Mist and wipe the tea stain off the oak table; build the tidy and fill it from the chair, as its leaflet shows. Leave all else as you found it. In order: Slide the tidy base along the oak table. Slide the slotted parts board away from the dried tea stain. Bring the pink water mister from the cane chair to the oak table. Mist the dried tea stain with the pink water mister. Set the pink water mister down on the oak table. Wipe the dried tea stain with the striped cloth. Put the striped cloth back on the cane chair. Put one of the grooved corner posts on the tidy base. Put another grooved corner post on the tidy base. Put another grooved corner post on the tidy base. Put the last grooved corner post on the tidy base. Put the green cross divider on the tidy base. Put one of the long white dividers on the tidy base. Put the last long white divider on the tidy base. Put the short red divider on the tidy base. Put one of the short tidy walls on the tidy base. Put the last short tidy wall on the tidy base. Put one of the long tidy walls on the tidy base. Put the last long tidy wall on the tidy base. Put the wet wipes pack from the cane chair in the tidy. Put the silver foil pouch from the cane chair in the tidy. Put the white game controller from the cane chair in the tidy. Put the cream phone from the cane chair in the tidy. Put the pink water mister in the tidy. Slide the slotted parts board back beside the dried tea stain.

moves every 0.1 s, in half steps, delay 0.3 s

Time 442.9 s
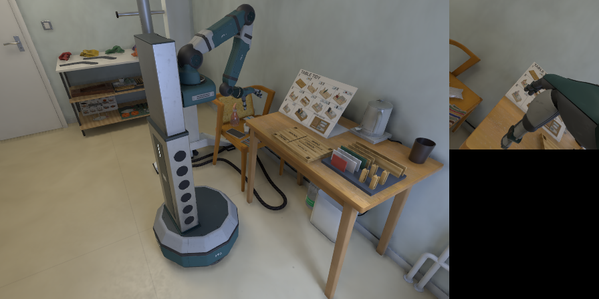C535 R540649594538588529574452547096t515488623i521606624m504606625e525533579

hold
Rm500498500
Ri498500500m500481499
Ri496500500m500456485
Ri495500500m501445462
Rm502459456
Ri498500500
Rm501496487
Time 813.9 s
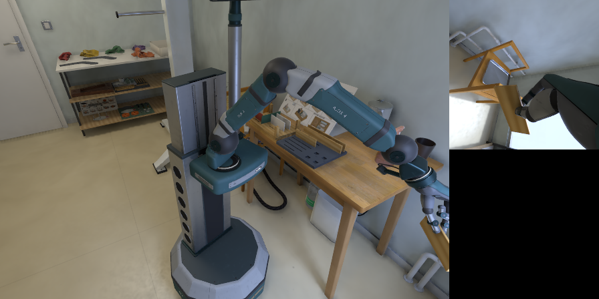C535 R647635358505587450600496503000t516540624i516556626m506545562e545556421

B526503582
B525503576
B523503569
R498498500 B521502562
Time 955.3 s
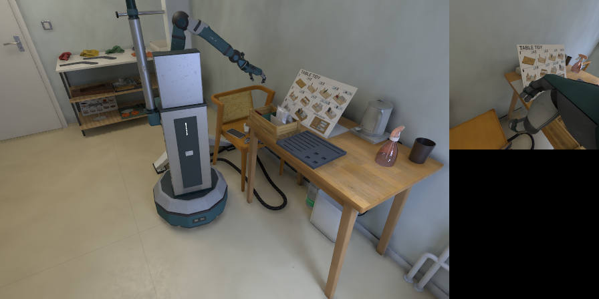C535 R554634647522585548591500458052t515513624i524580626m507580626e442542619

R494580532500492500500
R494600542500492500500
R492598540500492500500
R490596540500492500500
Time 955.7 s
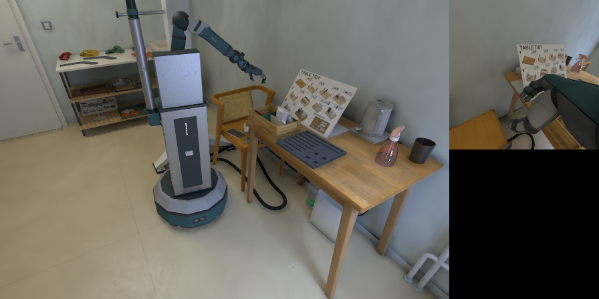C535 R553639649521585548591500459052t515513624i524580626m507580626e447543620

R490598542500490500500
R490598542500490500500
R490598540500492500500
R490598540502492500500
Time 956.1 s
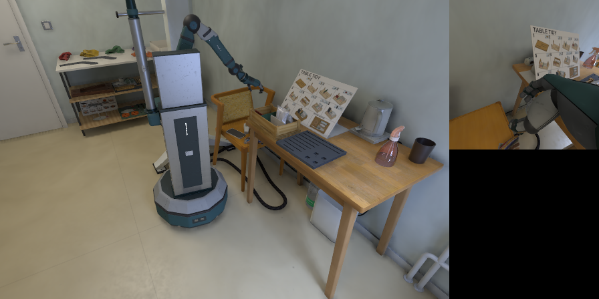C535 R552659657518585549594500465052t515513624i523580626m507580626e462549625

R490598540502492498500
R488598540500492498500
R488596540500490500500
R486596540500492500500
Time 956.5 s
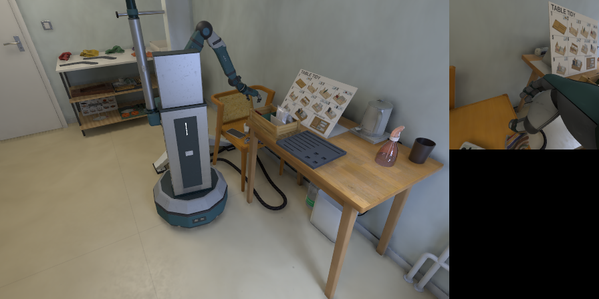C535 R550678665515585550596500471052t515513624i523580626m507580626e474557631

R486596540500492500500
R484598540500492500500
R484598538500492500500
R484596538500492500500
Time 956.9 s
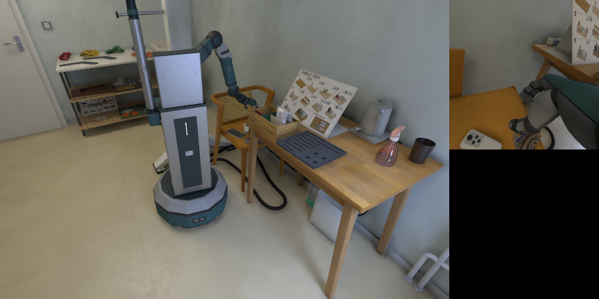C535 R547701674512585551597500478052t515513624i523580626m507580626e489576642

R486596538500492500500
R486596540500492498500
R486590536500492498500
R488558522
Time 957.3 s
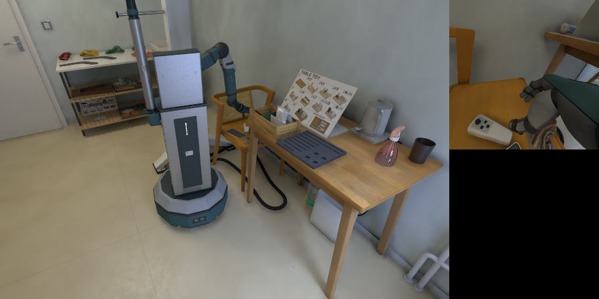C535 R544719681509585552599500483052t515513624i523580626m507580626e495589648

hold
R500500500500500500500
hold
R502504500
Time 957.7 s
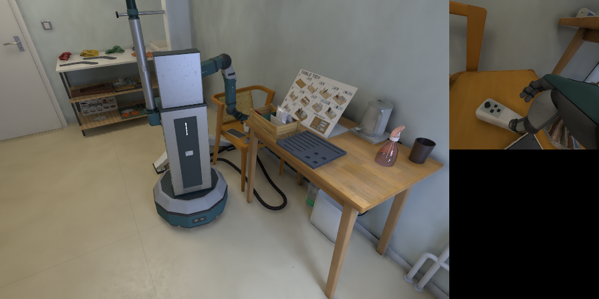C535 R541736688506585552599500489052t515513624i523580626m507580626e499606655

R504532502
R506562502498498500500
R504574502496498500500
R502562500
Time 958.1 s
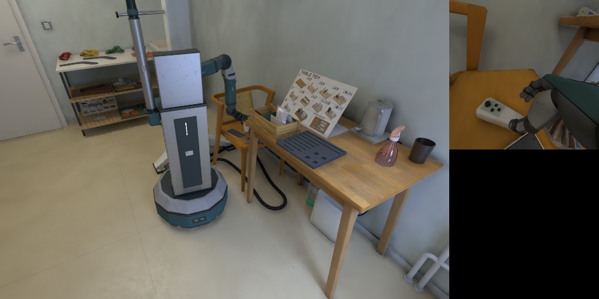C535 R542737688506585552599500489052t515513624i523580626m507580626e499609655

R500544498
R500530498500500500500
hold
R500504498
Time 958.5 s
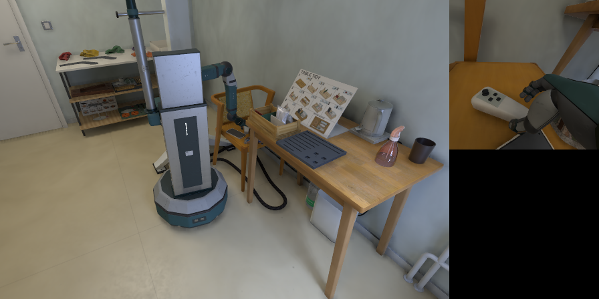C535 R542751689505586551599500490052t515513624i523580626m507580626e500621656

hold
hold
Rt500507500i500494499m500494499
Rt500513500i500488499m500488499
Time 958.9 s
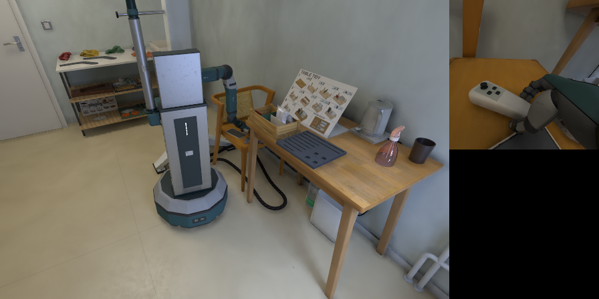C535 R542754689505586551599500490052t515513624i523580626m507580626e501623656

Ri500488500m500488500
Rt500507500i500493500m500493500
Rt501507498i500498499m500499499
Rt502519495i499492498m499494497
Rt503530490i498486496m499488495
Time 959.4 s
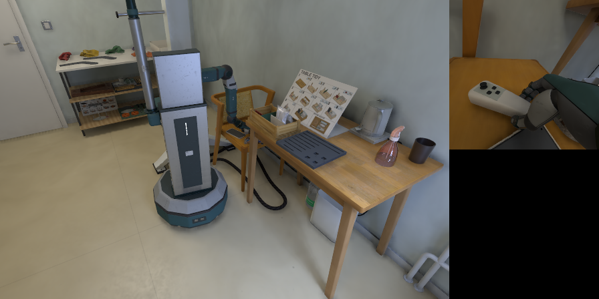C535 R542754689505586551599500490033t515523624i524571625m507570625e501623656

Ri498485496
Rt503530489i498482495m500485494
Rt503529490
Rm499485495
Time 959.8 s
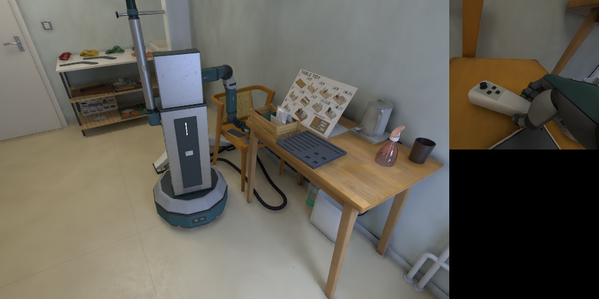C535 R542754689505586551599500490030t515526624i523571625m506570625e501623656

hold
hold
R500490500
R500478500
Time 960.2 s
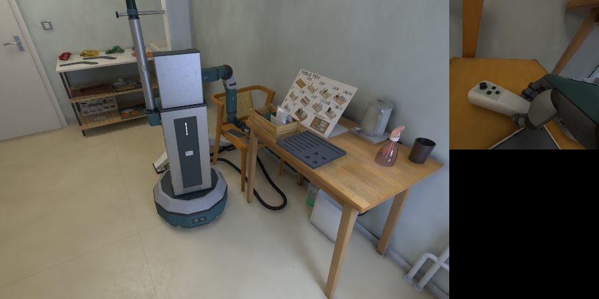C535 R542754689505586551599500490029t515525624i524570625m506569625e501623656

R500460500
R500446500
R500440502
R500444502
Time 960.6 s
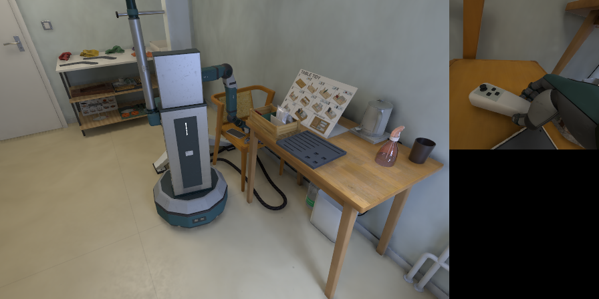C535 R542749688505586551599500490029t515525624i523570625m506569625e500619656

R500464502
hold
hold
hold
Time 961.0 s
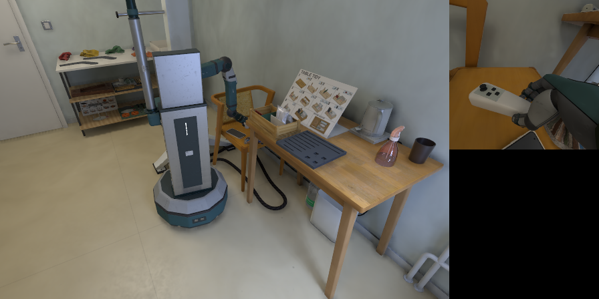C535 R543739688505586551599500490029t515525624i523570625m506569625e499610655

hold
hold
R498498502
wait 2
R500498502
hold
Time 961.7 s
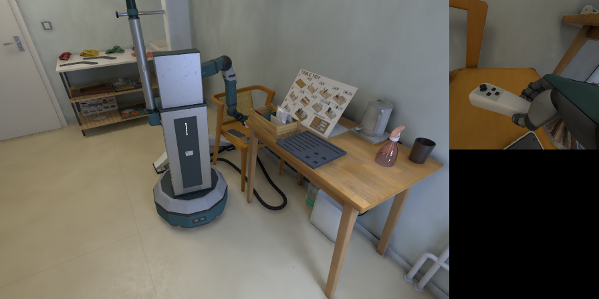C535 R542739689505586551599500490029t515525624i523570625m506569625e499608655

hold
R488456494498498500500
R478412488494494498500
R472390484492492498500
R472392486492492500500
R472392488492492500500
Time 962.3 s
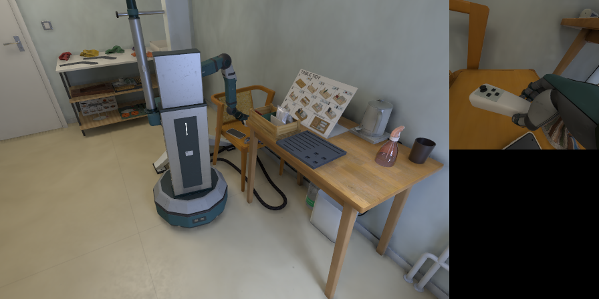C535 R541733688505586550600500491029t515525624i523570625m506568625e498605655

R470392486492492500500
R470392486492492500500
R472392486492492500500
R472392488492492500500
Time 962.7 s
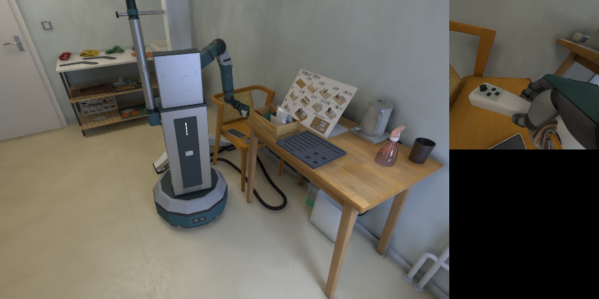C535 R536711684503589545600498497029t515525624i523570625m506568625e490582650

R472392488492490500500
R472390488492490500500
R472390486492492500500
R472392486492492500500
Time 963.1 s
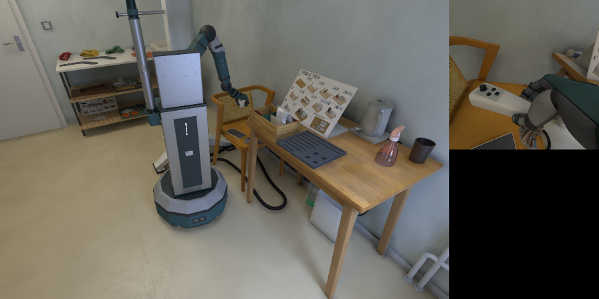C535 R529686680501592539600497503029t515525624i523570625m506568625e471558640

R470392486492490500500
R470390486492490500500
R472390486492492500500
R474392486492492500500
